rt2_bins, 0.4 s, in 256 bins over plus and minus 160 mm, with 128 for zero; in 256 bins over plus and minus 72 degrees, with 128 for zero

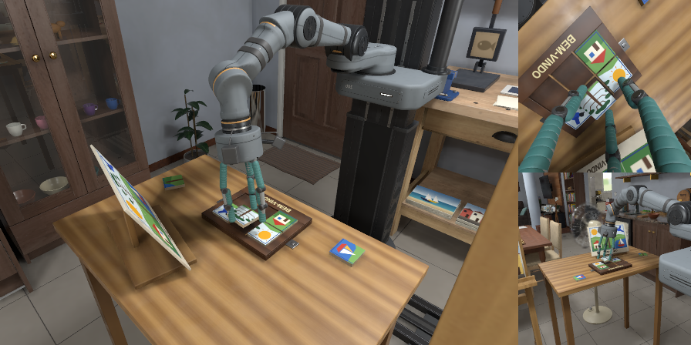R 733 67 60, 7 22 -97, -2 98 22, 68. Base. Camera 1178 521 555, -62 -59 -52, -68 73 -1

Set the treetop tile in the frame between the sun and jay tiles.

0 126 129 115 128 130 129 131 128 128 128
